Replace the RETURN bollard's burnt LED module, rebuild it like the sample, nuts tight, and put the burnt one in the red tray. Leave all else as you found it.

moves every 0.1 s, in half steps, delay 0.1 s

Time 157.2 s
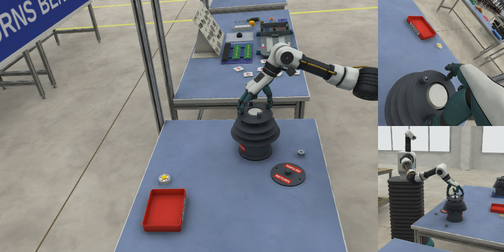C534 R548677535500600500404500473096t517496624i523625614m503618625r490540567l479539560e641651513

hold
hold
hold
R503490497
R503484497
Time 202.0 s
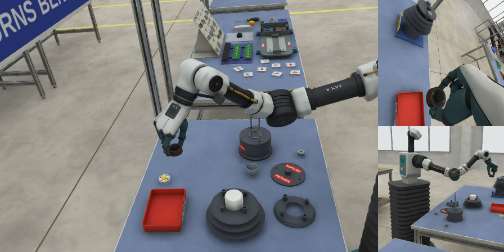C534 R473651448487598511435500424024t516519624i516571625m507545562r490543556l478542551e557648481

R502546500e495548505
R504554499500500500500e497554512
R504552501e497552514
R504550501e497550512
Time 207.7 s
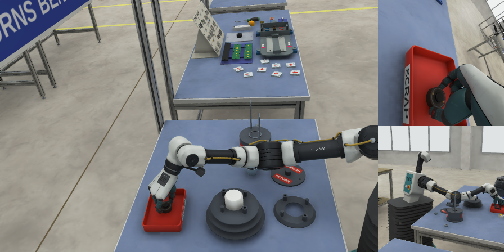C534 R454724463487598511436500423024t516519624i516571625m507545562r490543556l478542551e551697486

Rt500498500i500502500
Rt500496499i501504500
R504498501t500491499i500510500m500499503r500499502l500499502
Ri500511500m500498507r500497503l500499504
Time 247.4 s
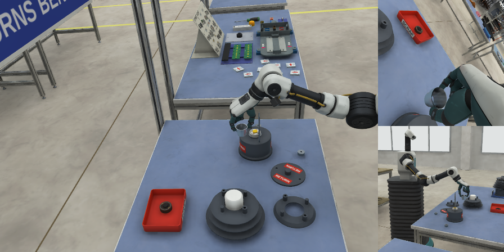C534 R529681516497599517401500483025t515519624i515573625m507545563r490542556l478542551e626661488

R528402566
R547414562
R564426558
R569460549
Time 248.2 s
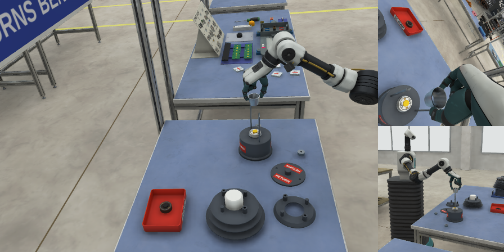C534 R545665535497599517401500483025t515519624i515573625m507545563r489542556l478542550e636651507

R503558497
R502558499
R503558497
R503556497
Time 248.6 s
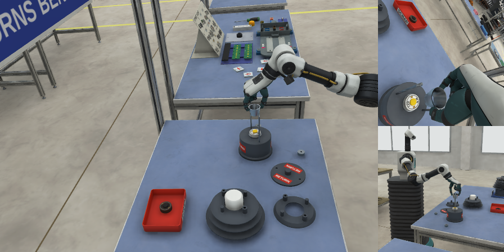C534 R545679534497599517401500483025t515519624i515573625m507545563r489542556l478542550e641657509

R502552499
R502542499
R502530499
R505514497
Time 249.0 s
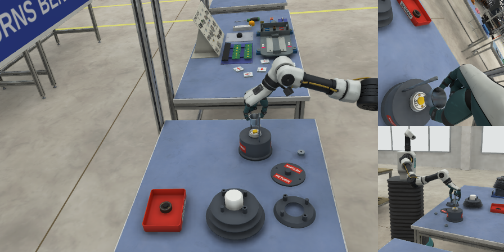C534 R545688535497599517401500483025t515519624i515573625m507545563r489542556l478542550e643660508

R505504497
hold
R502496499
hold
R502498499
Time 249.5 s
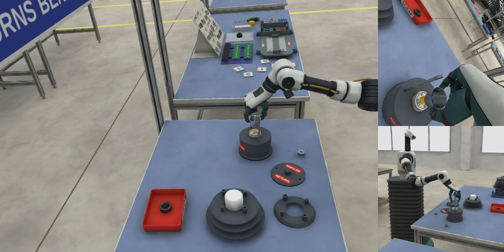C534 R545689535497599517401500483025t515519624i515573625m507545563r489542556l478542550e643660508

R502512499
R503528497
R503534497
R502524499t500508499i502490498r500501500
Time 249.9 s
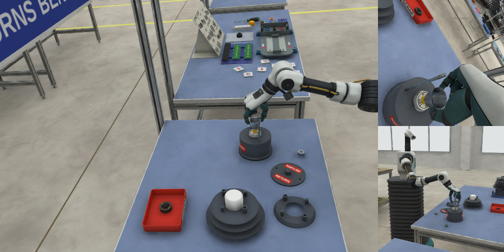C534 R545693534497599517401500483025t515519624i515573625m507545563r489542556l478542550e643661507

R502512499
hold
hold
hold
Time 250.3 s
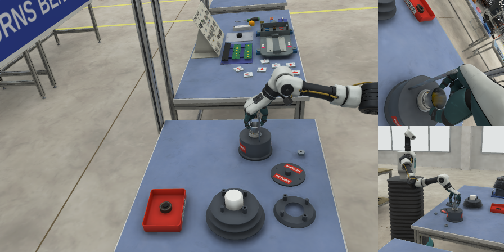C534 R545697534497599517401500483025t515518624i516572625m507545563r490543556l478542550e644663506

R502498499
R502500499
R502500499
hold
hold
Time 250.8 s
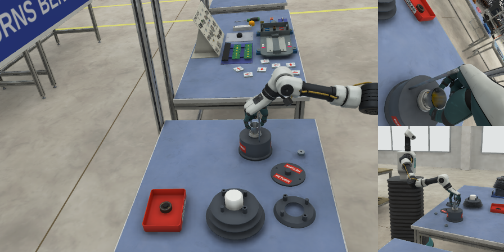C534 R544697534497599517401500483025t515518624i516572625m507545563r490543556l478542550e644663506

hold
Rt500507499i500494499
Rt500502500i500498500
Rt500499500i500501500
Rt500497500i500503500
Rt500495500i500505500
Rt500493500i500509500m500499505r500498503l500498504
Rt500496500i500507500m500498507r500497504l500499503
Rm500499509r500498506l501498506
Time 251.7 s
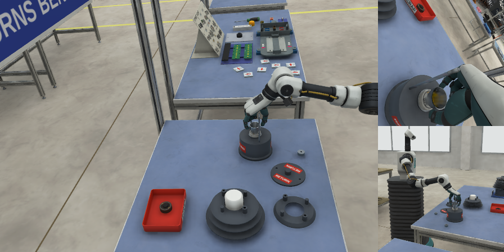C534 R545697535497599517401500483033t515513624i515578625m507544564r490543557l478541551e644663506

Rr500499503l501499502
Rm500501504r500500502l501498503
Rr500500502l501499503
hold
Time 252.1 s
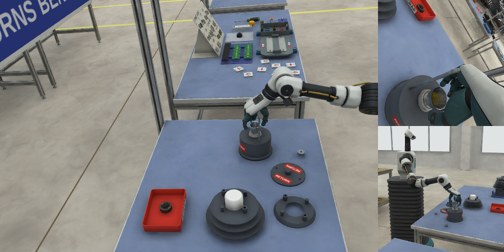C534 R545697534497599517401500483037t515511624i515582625m507544573r490540562l479539556e644663506

Rm500500501r500500502
Rr500500502l500500501
R503482497r500500502
R503460497
R502434499
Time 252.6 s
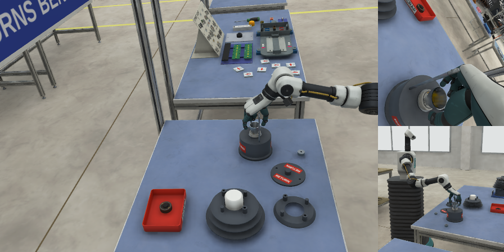C534 R545697534497599517401500483037t515511624i515582625m507544574r490540565l479538559e644663506

R502416499
R502408499
R503408497
R501408494500502500500
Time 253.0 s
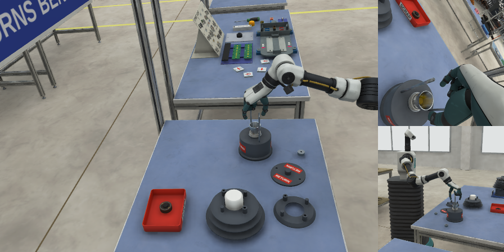C534 R544683534497599517401500483037t515511624i515582625m507544574r490540566l479538559e642658508

R499410485
R489428458498506500500
R477460423496508499500
R467494396494512499500
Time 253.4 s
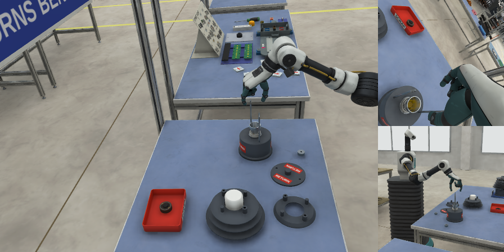C534 R544666532497599517401500485037t515511624i515582625m507544574r490540566l479538559e636653506

R463514385494512499500
R463524387494512499500
R465528387494512501500
R464532389494512501500
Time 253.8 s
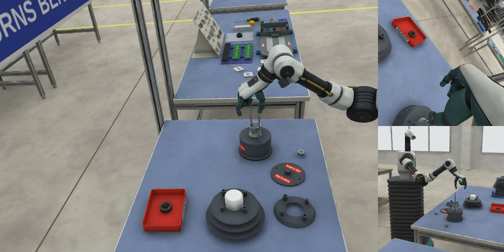C534 R535669508500599512400500494037t515511624i515582625m507544574r490540566l479538559e626662487

R466534389494512501500
R464536389494512499500
R466536391496512501500
R466536391496512501500
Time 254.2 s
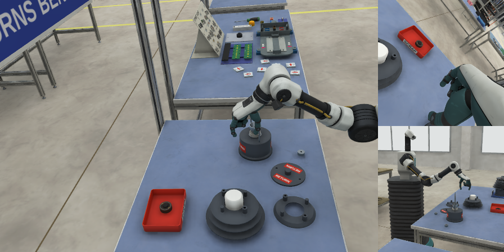C534 R529675489500600508400500501037t515511624i515582625m507544574r490540566l479538559e621665474

R465538393496512501500
R465536393494512501500
R467540394494512501500
R470536401496510501500
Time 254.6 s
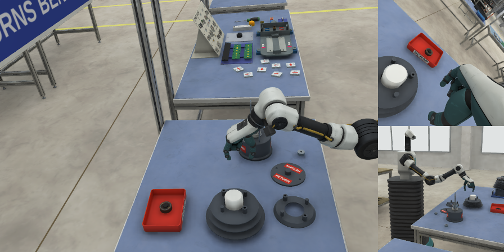C534 R522684468501600504400500509037t515511624i515582625m507544574r490540566l479538559e618666456

R473532412496510501500
R476524425495508503500
R484518445497506503500
R492512465498504501500
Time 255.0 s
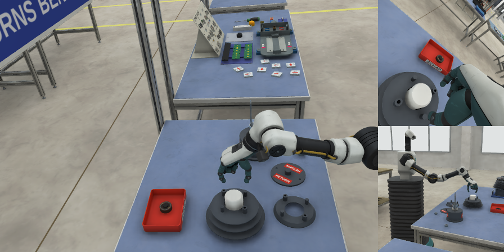C534 R515690450501600501401501516037t515511624i515582625m507544574r490540566l479538559e616664443

hold
R501498496
hold
hold
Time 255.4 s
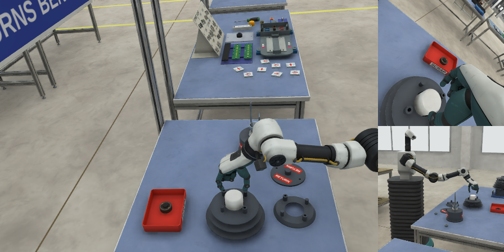C534 R514693446500600500402500518037t515511624i515582625m507544574r490540566l479538559e616663440

hold
Rt500498501i501504501m499500504
Rt500491501i503511501m499504522
Rt500483500i505518500m498525543
Rt501480498i506518498m500549544
Ri506512498m499557528
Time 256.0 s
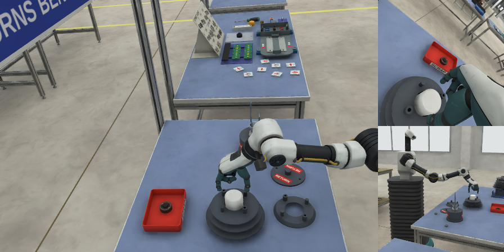C534 R514692446500600500402500518053t515502625i518594627m505548598r490540566l479538559e616663440

Rm502537508
Rm501519500
hold
Rm501504500
